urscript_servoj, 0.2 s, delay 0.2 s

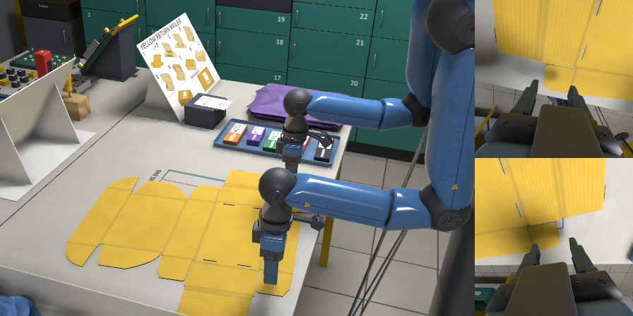R joints -13 -12 111 4 -98 13, 354 -137 67, 0 6 -100, 0 -100 -6, 60. L joints 4 -13 112 4 -99 -4, 355 225 65, -1 -7 -100, 0 -100 7, 60. Torso joints 815. Base. Camera 279 1124 877, 15 -85 -51, -98 -19 2
servoj([-0.2189, -0.2160, 1.9451, 0.0646, -1.7119, 0.2279]) # right
rq_move(92) # right
servoj([0.0746, -0.2276, 1.9554, 0.0679, -1.7352, -0.0642]) # left
rq_move(92) # left
set_torso([0.815])
set_base([0.000, 0.000, 0.0000])

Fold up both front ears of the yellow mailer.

servoj([-0.2219, -0.2131, 1.9421, 0.0644, -1.7122, 0.2309]) # right
servoj([0.0793, -0.2250, 1.9503, 0.0680, -1.7339, -0.0689]) # left
set_base([0.003, 0.006, 0.0077])
